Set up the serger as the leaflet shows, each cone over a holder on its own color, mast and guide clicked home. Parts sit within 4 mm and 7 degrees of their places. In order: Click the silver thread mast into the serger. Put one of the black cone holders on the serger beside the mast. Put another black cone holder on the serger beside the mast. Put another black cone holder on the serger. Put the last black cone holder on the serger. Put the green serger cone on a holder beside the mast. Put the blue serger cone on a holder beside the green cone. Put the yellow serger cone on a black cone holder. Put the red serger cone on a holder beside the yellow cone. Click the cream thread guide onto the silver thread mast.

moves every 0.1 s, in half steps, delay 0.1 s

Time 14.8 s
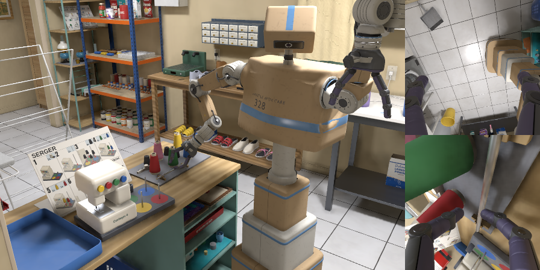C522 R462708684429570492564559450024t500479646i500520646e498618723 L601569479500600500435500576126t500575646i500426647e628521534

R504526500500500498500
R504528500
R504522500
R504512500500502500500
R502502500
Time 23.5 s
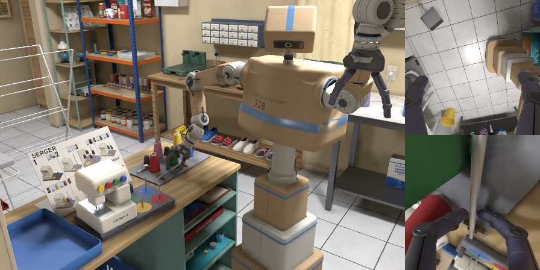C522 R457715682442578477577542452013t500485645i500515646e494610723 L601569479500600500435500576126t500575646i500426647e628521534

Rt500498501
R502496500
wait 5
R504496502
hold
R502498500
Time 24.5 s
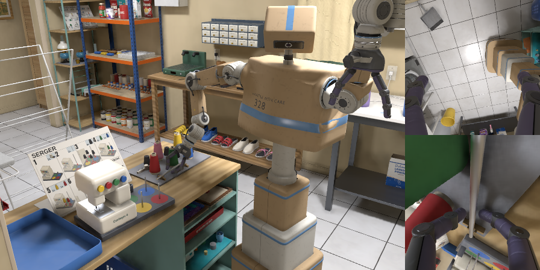C522 R458715682442578477577542452017t500483646i500517646e494609723 L601569479500600500435500576126t500575646i500426647e628521534

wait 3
Rt500505500i500496500
hold
Rt500505500
Rt500505500i500496500
Rt500505500i500496501
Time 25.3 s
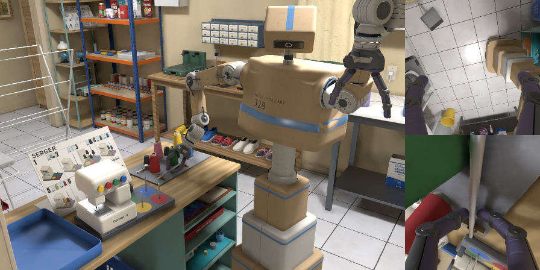C522 R458715682442578477577542452009t500488646i500513646e494610723 L601569479500600500435500576126t500575646i500426647e628521534

Rt500501500i500499500
Rt500512494i500483492
Rt500523486i500467479
Rt500530480i500459470
Rt500528482i500460471
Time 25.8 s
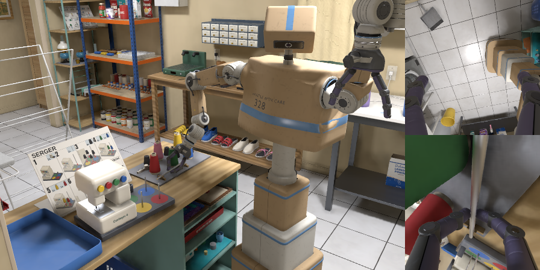C522 R458715682442578477577542452004t500491646i500511646e494610723 L601569479500600500435500576126t500575646i500426647e628521534

Rt500528482i500459471
hold
hold
R506478497
R509458493502498500500
R508434485508494503500
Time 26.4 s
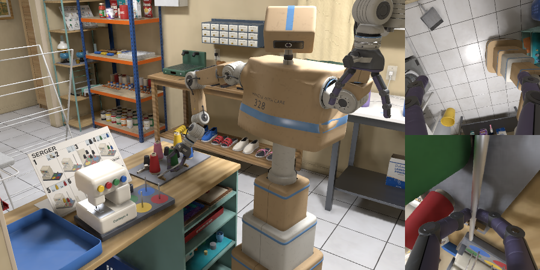C522 R458712681442578477577543452003t500492645i500511646e493608724 L601569479500600500435500576126t500575646i500426647e628521534

R505418474514490505500
R497424470521484506500
R489436467527480509500
R483450466527478509500
R481462470527478509500
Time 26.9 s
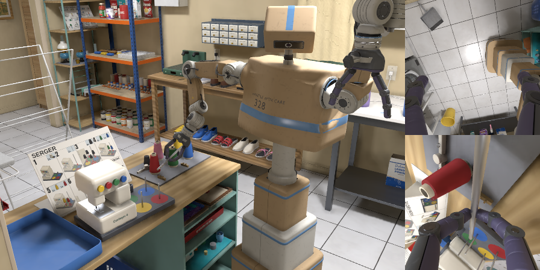C522 R457694674441579484580554472003t500492645i500511646e490595724 L601569479500600500435500576126t500575646i500426647e628521534

R481472472527478509500
R481478472527478509500
R479482472527478509500
R477484474527480509500
R478488474527480509500
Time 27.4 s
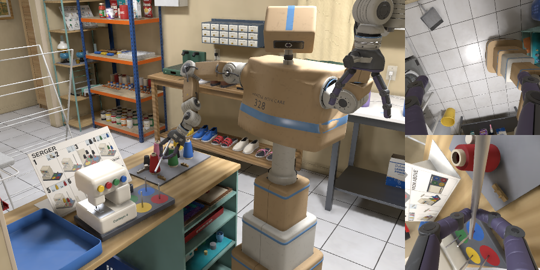C522 R450688666437577491577563505003t500492645i500511646e488597722 L601569479500600500435500576126t500575646i500426647e628521534

R477490474529478509500
R476492476527478507500
R477492474527478507500
R478494476529480509500
R476494476529478509500
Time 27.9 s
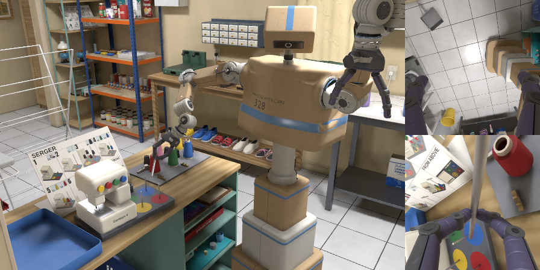C522 R443686659432574498568563537003t500492645i500511646e485607716 L601569479500600500435500576126t500575646i500426647e628521534

R476496476527478509500
R477494474529480509500
R477492472529480509500
R475492471529478507500
R478490474529478507500
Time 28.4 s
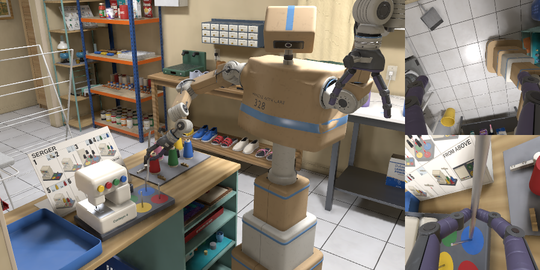C522 R435684651427568503552554566003t500492645i500511646e483617707 L601569479500600500435500576126t500575646i500426647e628521534

R484490478527478509500
R486488481525478509500
R488486481525478509500
R484482474525476509500
R477478466525476509500
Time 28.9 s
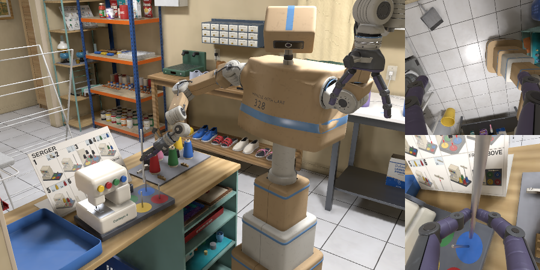C522 R430682645421561504532536587003t500492645i500511646e478616699 L601569479500600500435500576126t500575646i500426647e628521534

R472476459527476509500t500527483i500459470
R470476457525476509500
R470476455525476509500
R472478457525478509500
R477486466523480508500
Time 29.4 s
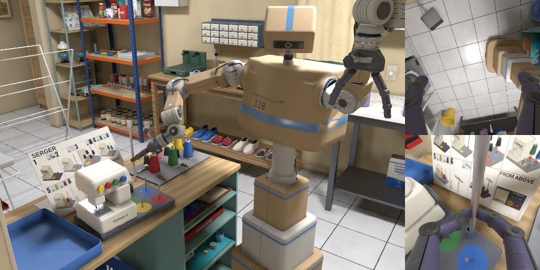C522 R421676633416554500509514599003t500492645i500511646e472611689 L601569479500600500435500576126t500575646i500426647e628521534

R482492474519482508500
R491498485516486506500
R499502494510490503500
hold
R502498502
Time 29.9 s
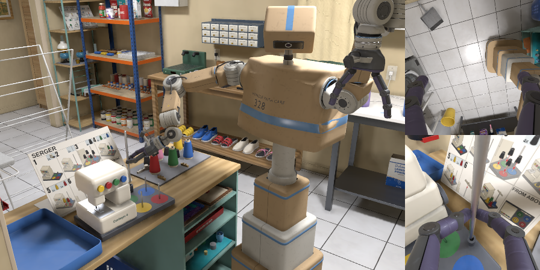C522 R417676627413550496495499600003t500492645i500511646e469606681 L601569479500600500435500576126t500575646i500426647e628521535

hold
hold
R502504502502500500500
R502510502
R502512502
R504510500
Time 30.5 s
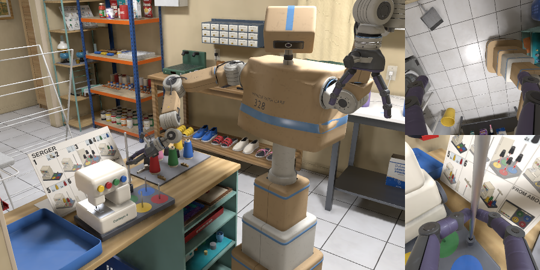C522 R417678628413550496495498600003t500492645i500511646e469605680 L601569479500600500435500576126t500575646i500426647e628521535

R504508500
R502506502
R500506502
R502506500502500500500
hold
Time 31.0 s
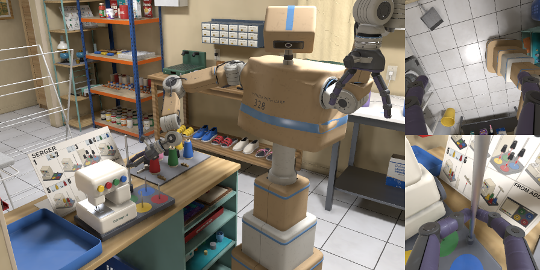C522 R417681628413550497495498600003t500492645i500511646e468606679 L601569479500600500435500576126t500575646i500426647e628521535

hold
hold
R502510502
R502522502
R502524502
R502522502
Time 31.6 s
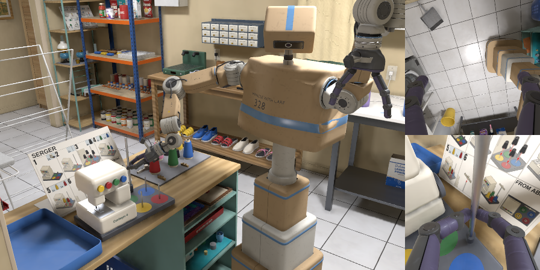C522 R417684628413550497495498600003t500492645i500511646e468607676 L601569479500600500435500576126t500575646i500426647e628521535

R502518500
R502514500
R504512502
R504512502
hold
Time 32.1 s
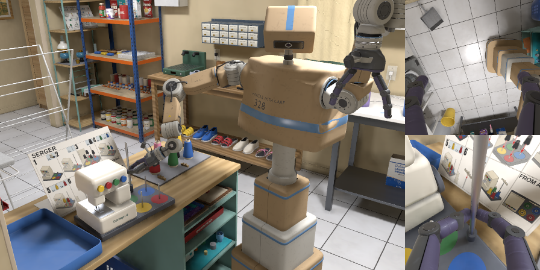C522 R417688628413549497495498600003t500492645i500511645e469608673 L601569479500600500435500576126t500575646i500426647e628521535

hold
hold
hold
R502504504t500526484
R502500504
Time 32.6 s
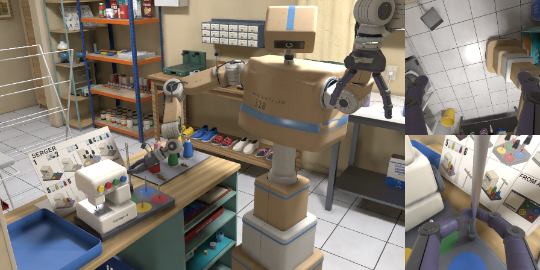C522 R417688627413549497495498600003t500492645i500511645e469609673 L601570479500600500435500576126t500575646i500426647e628521534

R502496502
R502492502i500458469
R502492502
hold
hold
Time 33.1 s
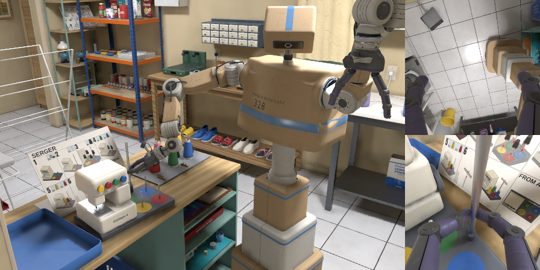C522 R417688628414550497495497600003t500492645i500511646e469608674 L601569479500600500435500576126t500575646i500426647e628521534

R502496500
R502498500t500521489i500466479
Rt500507497i500487495
Rt500499500i500501500
Rt500497500i500503500
Rt500495500i500504500
Rt500488500i500510500
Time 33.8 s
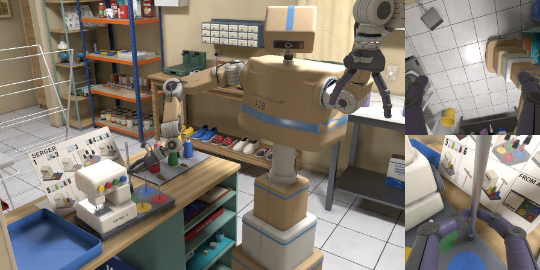C522 R417688628413550497495498600008t500489646i500514646e469608674 L601569479500600500435500576126t500575646i500426647e628521535

Ri500510500
Ri500506500
Ri500501500
R502498502
hold
hold
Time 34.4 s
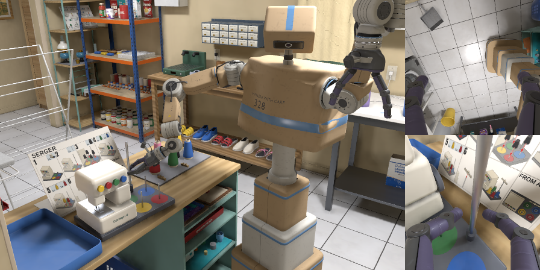C522 R417688628413550497495497600028t500477646i500522646e469608674 L601569479500600500435500576126t500575646i500426647e628521535

hold
R516490506498504498500
R529484513496508496500
R532484525497514492500
R526488539495522489500
R515492550493526487500
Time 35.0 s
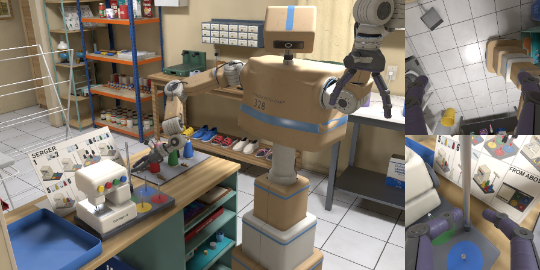C522 R423686632416554503503500600028t500477646i500522646e470612680 L601569479500600500435500576126t500575646i500426647e628521535

R509494555493528485500t500493500i500507500
R502494559493530485500t500492500i500508500
R500496564493532485500e544562518
R497498572493532485500e546558519
R494500584494532483500e545552516
